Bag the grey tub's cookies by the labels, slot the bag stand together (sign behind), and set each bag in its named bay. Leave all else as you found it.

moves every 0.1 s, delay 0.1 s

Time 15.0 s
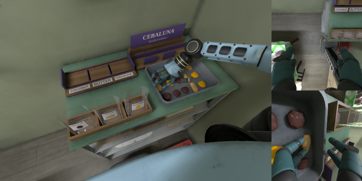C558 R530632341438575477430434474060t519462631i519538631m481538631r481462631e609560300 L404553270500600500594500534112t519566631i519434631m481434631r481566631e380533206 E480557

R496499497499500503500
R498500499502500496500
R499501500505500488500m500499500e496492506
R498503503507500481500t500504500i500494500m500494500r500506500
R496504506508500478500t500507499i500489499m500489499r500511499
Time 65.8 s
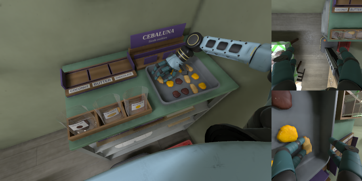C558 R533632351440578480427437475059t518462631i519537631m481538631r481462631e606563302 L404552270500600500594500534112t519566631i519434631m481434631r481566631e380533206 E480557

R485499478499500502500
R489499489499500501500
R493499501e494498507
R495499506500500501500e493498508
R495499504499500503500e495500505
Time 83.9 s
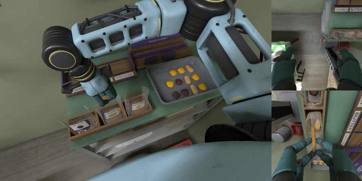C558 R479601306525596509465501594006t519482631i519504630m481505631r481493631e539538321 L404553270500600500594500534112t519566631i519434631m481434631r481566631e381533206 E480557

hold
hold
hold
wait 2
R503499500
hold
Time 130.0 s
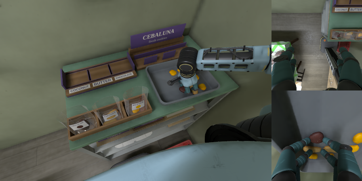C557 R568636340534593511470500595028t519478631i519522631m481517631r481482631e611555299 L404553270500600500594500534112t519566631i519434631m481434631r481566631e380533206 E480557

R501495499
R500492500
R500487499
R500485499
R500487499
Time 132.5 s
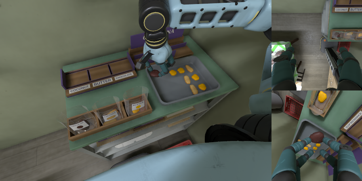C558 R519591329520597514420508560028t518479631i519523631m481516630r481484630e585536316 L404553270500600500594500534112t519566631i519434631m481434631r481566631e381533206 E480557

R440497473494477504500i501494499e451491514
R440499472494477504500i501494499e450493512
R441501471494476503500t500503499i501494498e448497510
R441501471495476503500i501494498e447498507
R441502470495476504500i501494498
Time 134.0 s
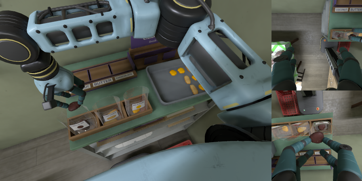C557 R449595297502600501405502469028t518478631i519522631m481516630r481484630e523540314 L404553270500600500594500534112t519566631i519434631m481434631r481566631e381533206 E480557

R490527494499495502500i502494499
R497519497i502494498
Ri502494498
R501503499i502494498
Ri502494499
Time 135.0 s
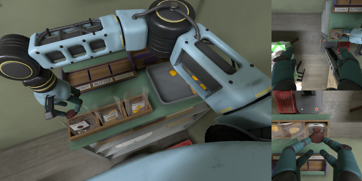C557 R446603296500600500406500465028t518478631i519522631m481516630r481484630e520544313 L404553270500600500594500534112t519566631i519434631m481434631r481566631e381533206 E480557

Ri502494499
Ri502494499
Ri502494499
Ri502494498
Ri502494498
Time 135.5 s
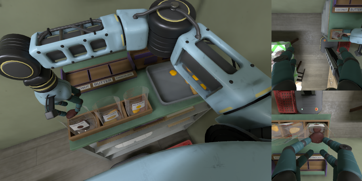C557 R446602296500600500406500465028t518478631i519522632m481516630r481484630e521544314 L404553270500600500594500534112t519566631i519434631m481434631r481566631e381533206 E480557

Ri502494498
Rt500502500i501497500
Rt500501500i500500501
Rt500498500i500502500m500502500r500498500
Rt500496500i500504500m500505500r500495500
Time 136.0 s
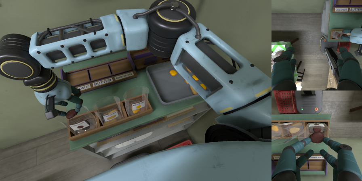C557 R446602296500600500406500465030t518478631i519524632m481516630r481483630e521544314 L404553270500600500594500534112t519566631i519434631m481434631r481566631e381533206 E480557

Rt500490499i500509499m500513500r500488500
Rt500493500i500506500m500512501r500489501
hold
Ri500500499r500496500
Rm500502500
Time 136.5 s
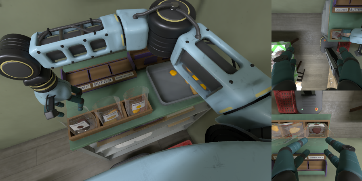C557 R446602296500600500406500465044t518469631i519530631m481529631r481471631e521544314 L404553270500600500594500534112t519566631i519434631m481434631r481566631e381533206 E480557

Rr500498500
Rm500501500
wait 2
R504489501500501500500
R510480504501503500500
R522479512503507499500
R536485520505511499500t500495500i500506500m500507500r500494500e528485512
R548492528507515498500t500494500i500507500m500508500r500493500
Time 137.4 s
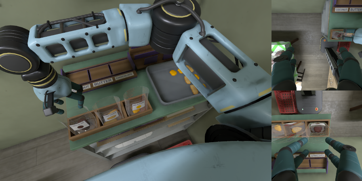C557 R450597298500600502405501469044t518469631i519530631m481530631r481470631e526540316 L404553270500600500594500534112t519566631i519434631m481434631r481566631e381533206 E480557

R555495532508517498500
R558497534508519497500t500497500
R559498535509519497500
R560498535509520496500e549492508
R560498535509519496500e548490504
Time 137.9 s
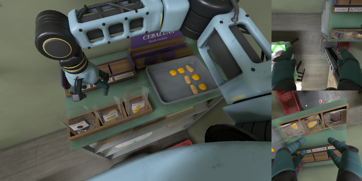C558 R471595312504599512400505493057t518463631i519536631m481537631r481463631e546536322 L404553270500600500594500534112t519566631i519434631m481434631r481566631e381533206 E480557

R560498535508520496500
R560499536508520497500
R561499536509520497500
R560499536509519497500
R560500536509519496500e545499492
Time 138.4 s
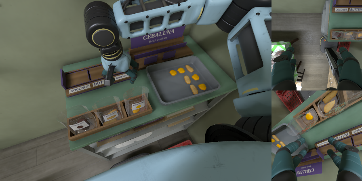C558 R496595327513597522403508521057t518463631i519536631m481537631r481463631e567535321 L404553270500600500594500534112t519566631i519434631m481434631r481566631e381533206 E480557

R560501535509519496500
R560506535509520496500
R559510535509519496500
R558517534509519497500
R557522533508518497500
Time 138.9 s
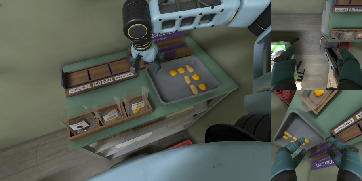C557 R517596340522593528411508545057t518463631i519536631m481537631r481463631e581536318 L404553270500600500594500534112t519566631i519434631m481434631r481566631e381533206 E480557

R555528532508518497500e526514490
R553533531508517497500
R551537530508517497500
R549539528508516497500
R545537526508515497500
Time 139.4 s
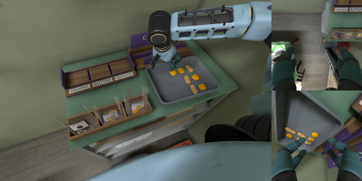C558 R539607353533589531425505567057t518463631i519536631m481537631r481463631e592542314 L404553270500600500594500534112t519566631i519434631m481434631r481566631e380533206 E480557

R541534523507513497500
R535528520506511498500
R528523516505509499500
R518514510e500502500
R510508504e500500500
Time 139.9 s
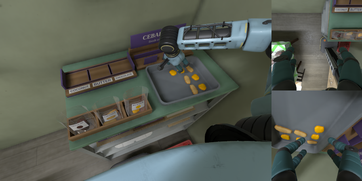C558 R556621364542585531440500580057t518463631i519536631m481537631r481463631e596549312 L404553270500600500594500534112t519566631i519434631m481434631r481566631e380533206 E480557

hold
R501500499
hold
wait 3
R499500499
hold
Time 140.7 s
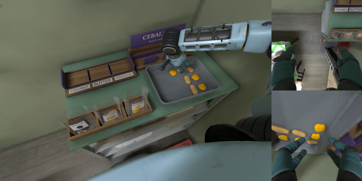C558 R557623364542585532441499581057t518463631i519536631m481537631r481463631e596548312 L404553270500600500594500534112t519566631i519434631m481434631r481566631e380533206 E480557

hold
hold
hold
R505508502500501499500
R509517505
R510526506
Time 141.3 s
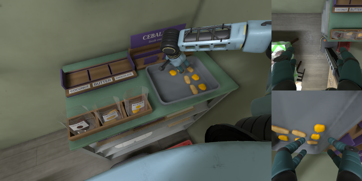C558 R558624365543585531441500581057t518463631i519536631m481537631r481463631e596549312 L404553270500600500594500534112t519566631i519434631m481434631r481566631e380533206 E480557

R508528505
R505526502
R502521500
R501513499
hold
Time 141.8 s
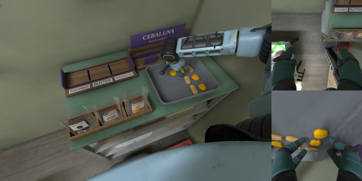C558 R560634366543585531442500581057t518463631i519536631m481537631r481463631e594553313 L404553269500600500594500534112t519566631i519434631m481434631r481566631e380533206 E480557

hold
Rt500506500i500495500m500494500r500506500
R501501499t500511500m500490500r500510500
Rt500505500m500495500r500505500
Rt500505500i500495500m500495500r500505500
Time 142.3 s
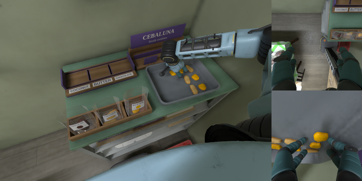C558 R560635367543585531442500581049t518468631i519534631m481533631r481468631e594553314 L404553270500600500594500534112t519566631i519434631m481434631r481566631e380533206 E480557

Ri500495500m500496500r500503500
Rr500503500
Rt500503499i500497500m500496499r500504499
Rt500501500m500499500r500501500
Rt500502500i500497500m500498500r500503500
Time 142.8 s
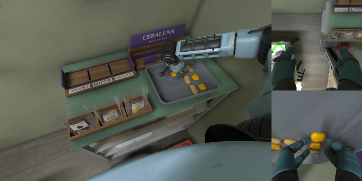C558 R560636366543585531442500581038t518474631i519528631m481526631r481474631e594553313 L404553270500600500594500534112t519566631i519434631m481434631r481566631e380533206 E480557

R500501499t500503500i500496500m500496500r500504500
Rt500505500r500504500
Rt500505500i500490500m500495500r500504500
R500501500t500505500i500496500m500495500r500504500
Rt500501500i500501500r500504500
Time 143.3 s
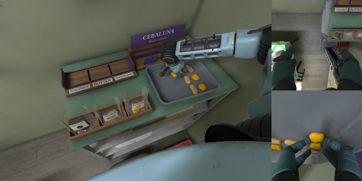C557 R560636366543585531442500581030t518477631i519523631m481522631r481478631e594553314 L404553270500600500594500534112t519566631i519434631m481434631r481566631e380533206 E480557

Rm500495500r500504500
Rt500502499i500499500m500499500r500502500
Rt500504499i500494499m500497499r500502499
hold
hold
R501500499
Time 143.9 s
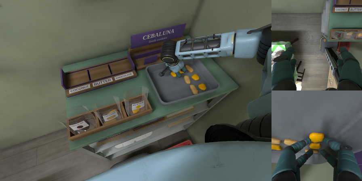C557 R560636367543585531442500581028t518478631i519523631m481516630r481483630e594553314 L404553270500600500594500534112t519566631i519434631m481434631r481566631e381533206 E480557

R501498499
R501495499
R501491499
R501487499
R501484499
R500487499
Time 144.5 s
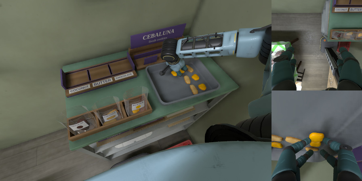C558 R560633366543585531441500581028t518478631i519523631m481516630r481483630e595552313 L404553269500600500594500534112t519566631i519434631m481434631r481566631e380533206 E480557

hold
hold
hold
hold
R501487499e501494499
R500473499e505490496
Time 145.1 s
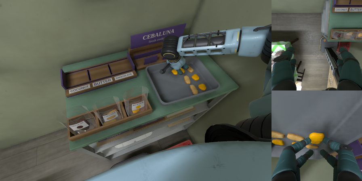C558 R560631366543585531442500581028t518478631i519523631m481516630r481483630e595552313 L404553270500600500594500534112t519566631i519434631m481434631r481566631e380533206 E480557

R496457496499498501500e508484493
R491449491497495501500
R482448483494489502500
R475452477492484502500
R469461472491480502500
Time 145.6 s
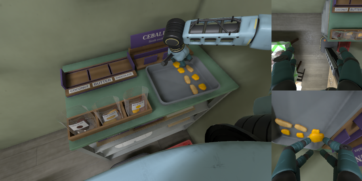C558 R555611362538587531434502575028t518478631i519523631m481516630r481483630e599545309 L404552270500600500594500534112t519566631i519434631m481434631r481566631e380533206 E480557

R466469470490478502500
R465474469490477502500
R465476470489477503500e495489502
R465478470489478503500e493486503
R465479469489478503500
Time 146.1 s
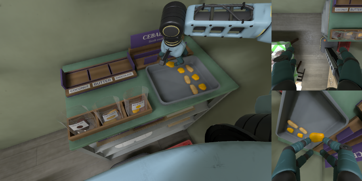C558 R541600351525592529414508550028t518478631i519523631m481516630r481483630e598541309 L404553270500600500594500534112t519566631i519434631m481434631r481566631e380533206 E480557

R465481469489478503500
R465482469489478503500
R465484469489477504500
R464486469489477504500
R464490469489477504500
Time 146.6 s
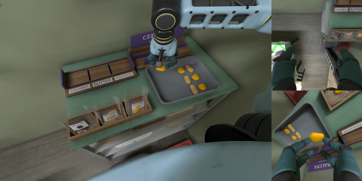C558 R526593338514597521402509519028t518478631i519523631m481516630r481483630e594537311 L404553270500600500594500534112t519566631i519434631m481434631r481566631e381533206 E480557

R464493468490478503500
R464497468490478503500e479492510
R464500468489478503500
R464502468489477504500
R464505468489478504500
